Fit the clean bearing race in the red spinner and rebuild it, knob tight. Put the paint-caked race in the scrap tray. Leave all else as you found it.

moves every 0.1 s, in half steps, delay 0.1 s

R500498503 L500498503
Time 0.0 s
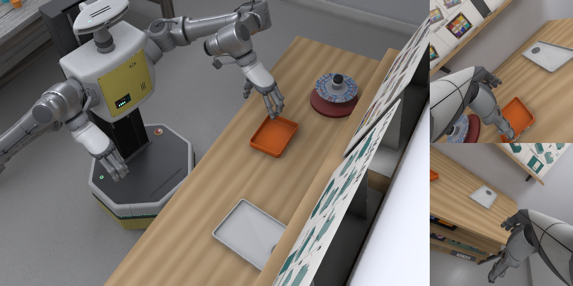C552 R407743427500600500574500432104t509490633i525612635m507613635r489613631e315732419 L517744478500600500426500568104t509510633i525388635m506387635r489387631e519729575

R500496503 L500496503
R500490503e504492499 L500490503e500494497
R500480503e503482497 L500480503e500484497
R498470504e503474497 L498472504e501474499
R498464504e503468497 L498464504e500468497
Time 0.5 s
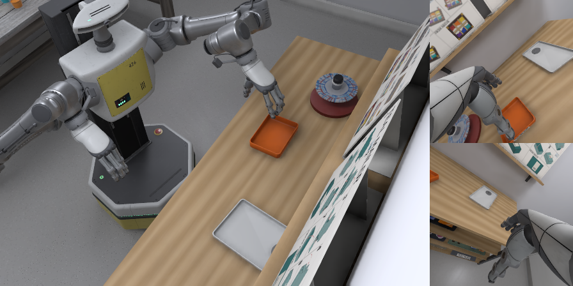C552 R407741426500600500574500432104t509490633i525612635m507613635r489613631e315730419 L518742477500600500426500568104t509510633i525388635m506387635r489387631e519727575

R500456503e504460499 L500456503e500462497
R500448503e507456499 L499448501e499456496
R500444503e510458496 L499446501e497454494
R499452501e507460496 L500452503e499458496
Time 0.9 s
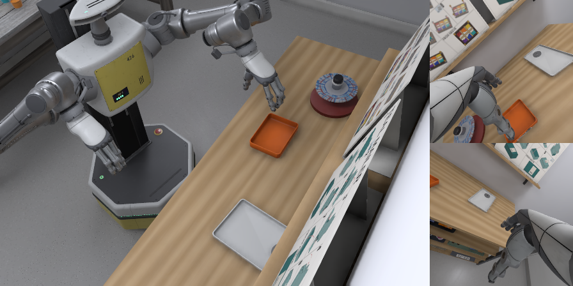C552 R407732427500600500574500432104t509490633i525612635m507613635r489613631e316722419 L517733478500600500426500568104t509510633i525388635m506387635r489387631e519719574

R499454501e504458499 L500454503e500458497
R500458503e501458499 L500458503e501460499
R500454503e504458499 L500454503e500458497
R500456503e504460499 L500456503e500460497
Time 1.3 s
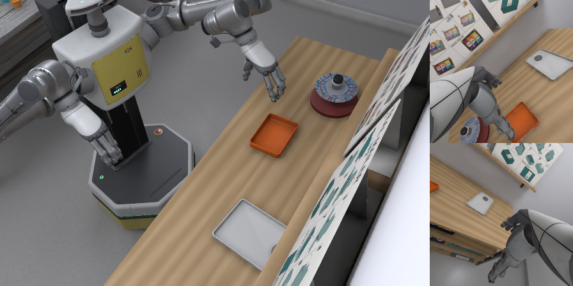C552 R407723426500600500574500432104t509490633i525612635m507613635r489613631e316713419 L518724477500600500426500568104t509510633i525388635m506387635r489387631e519709574

R498458504e504462499 L498460504e500464497
R498462504e503464497 L498462504e501466499
R500456503e503460497 L500456503e500460497
R500456503e504458499 L500456503e500458497
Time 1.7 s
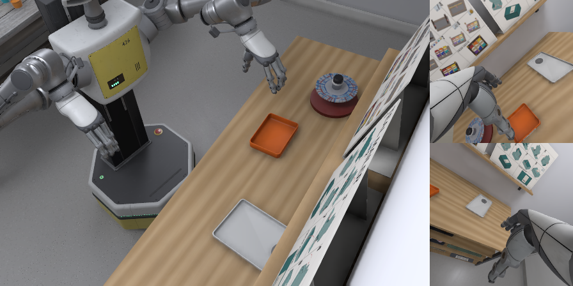C552 R407714427500600500574500432104t509490633i525612635m507613635r489613631e316704419 L517714478500600500426500568104t509510633i525388635m506387635r489387631e519701574

R500458503e503460497 L500458503e500462497
R500458503e504460499 L500458503e500460497
R500456503e506462497 L500458503e500460497
R498458504e503462497 L498458504e500462497
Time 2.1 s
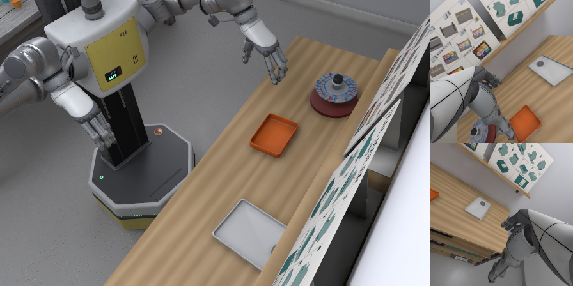C552 R407705426500600500574500432104t509490633i525612635m507613635r489613631e316695419 L518705477500600500426500568104t509510633i525388635m506387635r489387631e519691574

R498458504e503460497 L498456504e500462497
R500454503e504458499 L500454503e500460497
R500456503e506462497 L500458503e500462497
R500458503e506464497 L500460503e500462497
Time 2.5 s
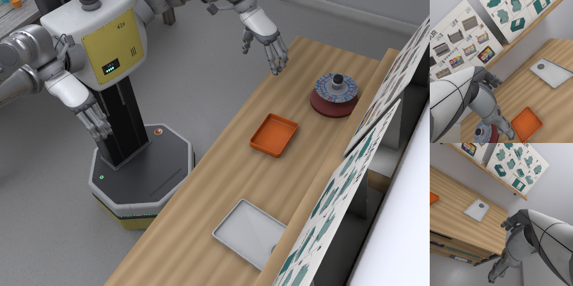C552 R407696427500600500574500432104t509490633i525612635m507613635r489613631e316686419 L518696478500600500426500568104t509510633i525388635m506387635r489387631e519683574

R500460503e503462497 L500460503e500462497
R500456503e503460497 L498456504e500460497
R498456504e504460499 L498456504e500460497
R498460504e503462497 L498460504e500464497
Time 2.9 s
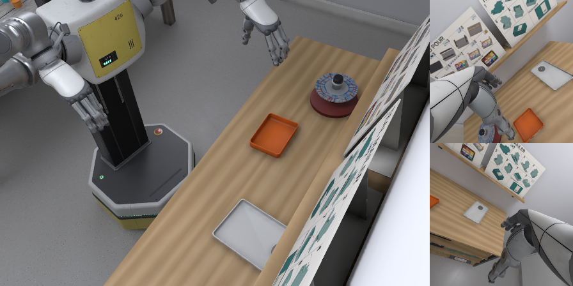C552 R407688426500600500574500432104t509490633i525612635m507613635r489613631e316678419 L518689477500600500426500568104t509510633i525388635m506387635r489387631e519674574

R500458503e503462497 L500458503e502462496
R500456503e504458499 L500456503e500460497
R500458503e504460499 L500458503e500462497
R498466504e501466499 L498466504e501468499
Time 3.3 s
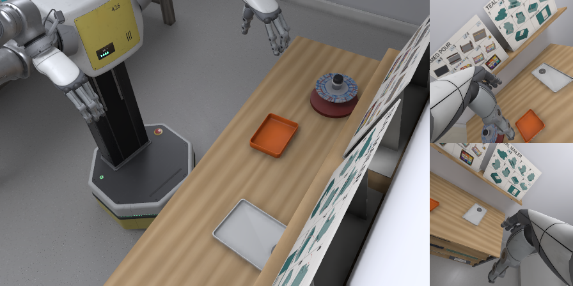C552 R407678426500600500574500432104t509490633i525612635m507613635r489613631e316669419 L518679477500600500426500568104t509510633i525388635m506387635r489387631e519665574

R498474504e499470499 L498474504e503472500
R500484503e501482499 L500484503e503484497
R500492503 Le501496499
hold
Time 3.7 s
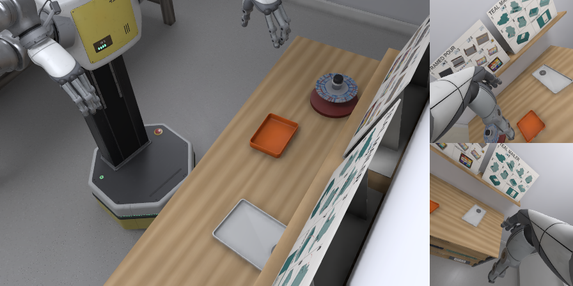C552 R407673426500600500574500432104t509490633i525612635m507613635r489613631e315662419 L517674478500600500426500568104t509510633i525388635m506387635r489387631e519659575

hold
hold
hold
B503499500
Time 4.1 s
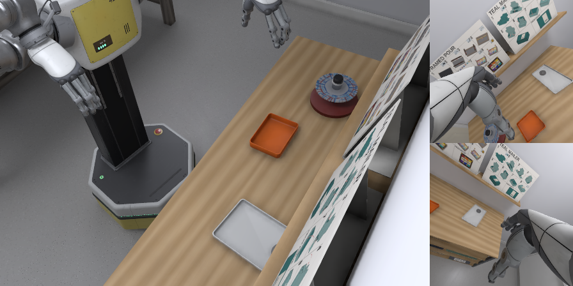C552 R407673426500600500574500432104t509490633i525612635m507613635r489613631e315662419 L518674477500600500426500568104t509510633i525388635m506387635r489387631e519659575

B511496500
B523493500
B534490500
B542487500
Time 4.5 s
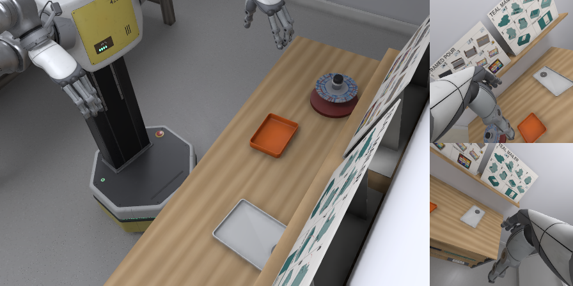C552 R408672424500600500574500432104t509490633i525612635m507613635r489613631e318662415 L519673475500600500426500568104t509510633i525388635m506387635r489387631e522659570

B546485500
B548484499
B547484499
B543486500
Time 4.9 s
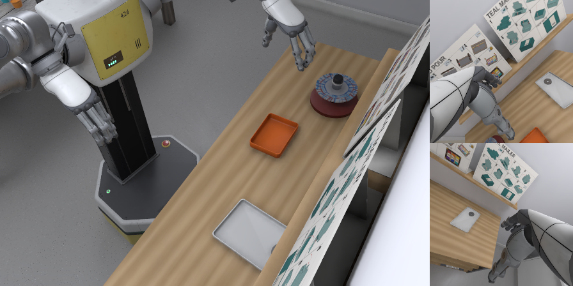C552 R420673402500600500574500432104t509490633i525612635m507613635r489613631e327662398 L531674453500600500426500568104t509510633i525388635m506387635r489387631e531659553

B536489500
B527492500
B517495500
hold
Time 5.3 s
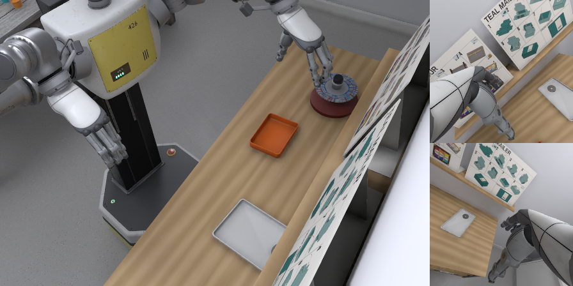C552 R427673390500600501574501432104t509490633i525612635m507613635r489613631e335662384 L538674441500600501426500568104t509510633i525388635m506387635r489387631e540659539

hold
hold
hold
hold
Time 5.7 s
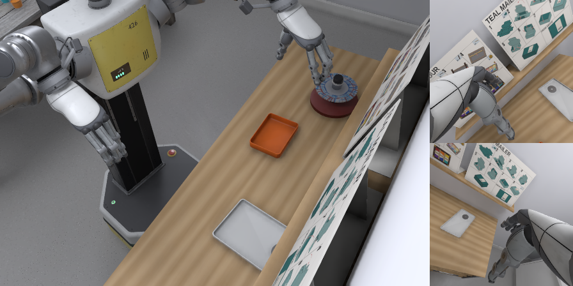C552 R427672390500600500574500432104t509490633i525612635m507613635r489613631e336662382 L538673441500600500426500568104t509510633i525388635m506387635r489387631e540659538

R489500488 L512516513500508500500t500499500i500501500m500501500r500501500
R467498482 L519528534500518500500t501496501i500504501m500505500r500505500
R450496479 L525538556500526500500t501493501i500507501m500508500r500508500
R444494476 L532548566500532500500t502490500i500510500m500510500r500510500
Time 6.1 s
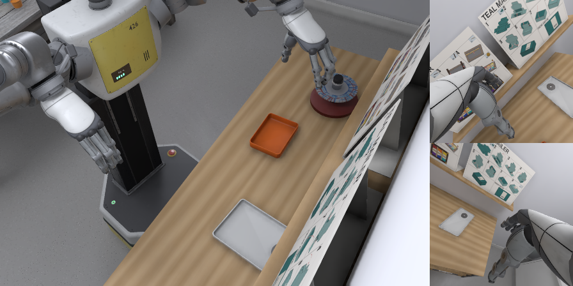C552 R423673386500600501574501432104t509490633i525612635m507613635r489613631e331662384 L541678444500600500433500574101t509507634i525390635m506390635r489390631e542661542

R444496470 L540558569499536501500t502489500i500511500m500511500r500510500
R449498469 L543564569499538501500t502490500i500509499m500511500r500511500
R454500472 L545566571500538500500t501491500i500509500m500511500r500511500
R460498478 L543564572501538501500t502490500i500510500m500511500r500511500
